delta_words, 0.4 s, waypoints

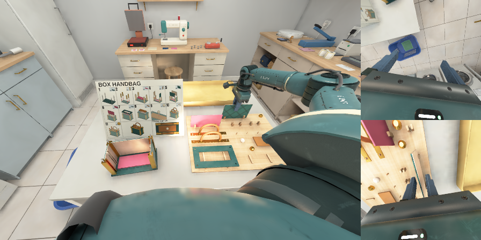R 314 483 571, 0 100 1, -5 -1 100, 24. L -547 156 125, 0 100 0, -39 0 -92, 110. Base. Head -29 46. Camera 582, 0 72 70, 100 0 0

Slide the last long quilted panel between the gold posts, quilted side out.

R down 1 close 24 L right 0 E501500
